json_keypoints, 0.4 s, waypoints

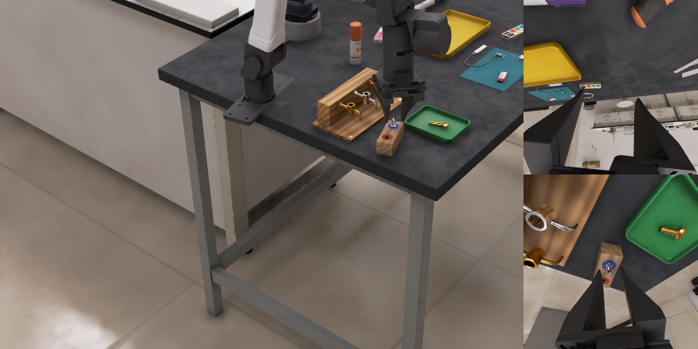R 381 -324 51, 14 -20 -97, 83 55 0, 28. L 324 312 131, 53 -14 -83, 49 86 17, 75. Camera 914 -1673 986, -43 68 -59, 87 50 -5
{"right": {"points": [364.4, -299.7, 167.8, 360.7, -337.5, 51.4, 400.7, -310.9, 51.5]}, "left": {"points": [259.8, 328.7, 231.3, 347.0, 352.7, 139.2, 300.5, 271.3, 123.2]}}

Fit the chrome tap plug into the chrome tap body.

{"right": {"points": [362.6, -300.4, 162.1, 365.4, -333.9, 45.8, 392.5, -315.9, 45.8]}}
